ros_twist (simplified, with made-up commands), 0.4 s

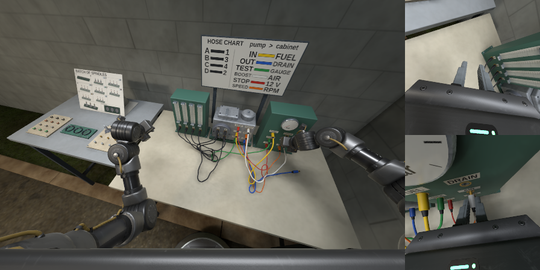R 601 -465 110, 55 -14 -82, -25 -97 0, 13. L 602 275 212, 67 1 -74, 46 -79 40, 25. Base. Head 0 48. Camera 127 0 717, 67 0 -74, 0 -100 0

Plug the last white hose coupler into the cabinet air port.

right_twist: {linear: {x: 0.004, y: 0.002, z: 0.000}, angular: {x: 0.00, y: 0.00, z: 0.00}}
right_gripper: {position: 0.000}
left_twist: {linear: {x: -0.001, y: 0.001, z: 0.001}, angular: {x: 0.00, y: 0.00, z: 0.00}}
left_gripper: {position: 0.025}
cmd_vel: {linear: {x: 0.000, y: 0.000}, angular: {z: 0.000}}
head: {pan: 0.00, tilt: 0.00}
